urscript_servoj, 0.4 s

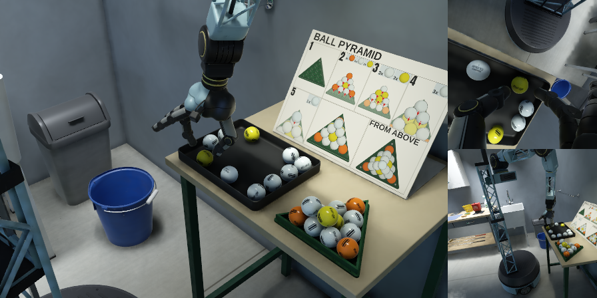R joints 62 86 25 112 -107 22 -47, 419 -196 70, -4 19 -98, -17 97 19, 47, tips 0 -36 176, 30 124 157, 0 34 178, -30 125 157. Torso joints 919. Camera -353 -852 736, 66 51 -56, 59 -80 -3
servoj([1.0736, 1.5074, 0.4380, 1.9536, -1.8643, 0.3846, -0.8251])
rq_move(177)
set_thumb([0.000, -0.036, 0.176])
set_index([0.030, 0.124, 0.157])
set_middle([0.000, 0.034, 0.178])
set_ring([-0.030, 0.125, 0.157])
set_torso([0.919])

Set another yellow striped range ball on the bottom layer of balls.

servoj([1.0735, 1.5594, 0.4329, 1.9063, -1.8873, 0.3881, -0.8255])
rq_move(186)
set_thumb([0.000, -0.033, 0.176])
set_middle([0.000, 0.030, 0.178])
set_torso([0.917])
